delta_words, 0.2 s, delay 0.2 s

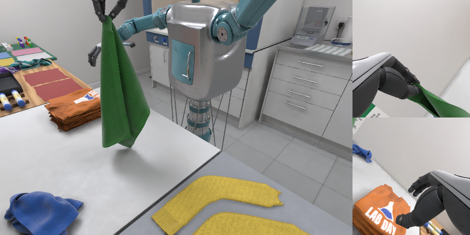R -376 322 981, -29 88 -37, -55 -47 -69, 60, tips 16 9 124, 21 84 125, 4 85 125. L -188 62 582, -45 87 -20, 80 49 34, 0, tips 15 -36 125, 22 -50 125, 4 -49 126. Base. Camera 1364, 0 54 84, 100 0 0

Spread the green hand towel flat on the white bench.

R right 0 tipaway 0 close 1t500500500i500500500m500499500 L left 49 away 29 cw 3t501485495i499510496m500503498 B486520526
